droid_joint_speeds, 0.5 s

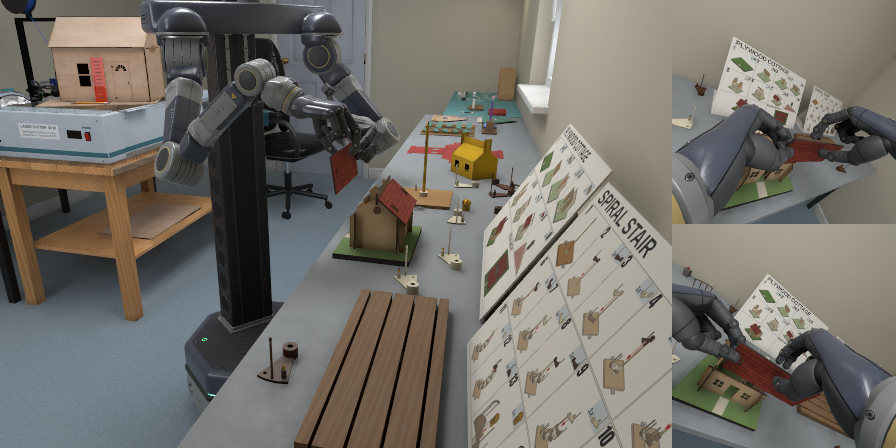R joints 26 43 -39 100 44 -70 -8, 574 -60 213, 31 25 -92, 71 58 40, 18, tips 15 30 124, 24 63 126, 7 63 125, -9 40 66, -21 39 59. L joints 44 37 -98 112 -33 -59 141, 528 3 193, 64 -71 -30, -77 -63 -14, 0, tips 15 -39 124, 24 -50 125, 6 -51 125, -10 -42 57, -21 -38 54. Torso joints 561. Base. Camera 1427 -674 438, -77 54 -35, 57 82 0

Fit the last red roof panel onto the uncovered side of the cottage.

[-0.03, 0.19, 0.08, 0.04, 0.08, -0.17, 0.11, 0.80, 0.000, 0.000, 0.000, 0.000, 0.000, 0.000, 0.000, 0.000, 0.000, 0.000, 0.000, 0.000, 0.000, 0.000, 0.000, 0.00, 0.00, 0.00, 0.00, 0.00, 0.00, 0.00, 1.00, 0.000, 0.000, 0.000, 0.000, 0.000, 0.000, 0.000, 0.000, 0.000, 0.000, 0.000, 0.000, 0.000, 0.000, 0.000, 0.000, 0.000, 0.000, 0.000]
